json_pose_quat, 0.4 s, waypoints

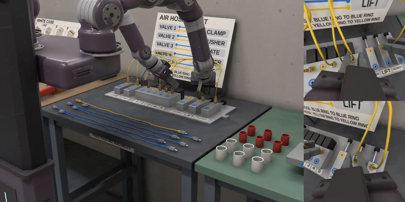R 622 -191 84, 59 35 -73, 50 -86 -1, 20. L 603 -53 93, 64 -24 -73, -37 -93 -2, 24. Base. Camera -731 -1020 621, 73 59 -34, 63 -78 -2
{"right": {"position": [0.622, -0.191, 0.084], "rotation": [0.102, -0.898, -0.240, -0.355], "gripper": 0.020}, "left": {"position": [0.603, -0.053, 0.093], "rotation": [0.062, 0.912, -0.177, 0.365], "gripper": 0.024}, "base": [0.000, 0.000, 0.000]}

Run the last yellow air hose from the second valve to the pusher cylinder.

{"right": {"position": [0.620, -0.192, 0.086], "rotation": [0.102, -0.898, -0.240, -0.354], "gripper": 0.024}, "left": {"position": [0.600, -0.052, 0.094], "rotation": [0.062, 0.912, -0.178, 0.364]}}
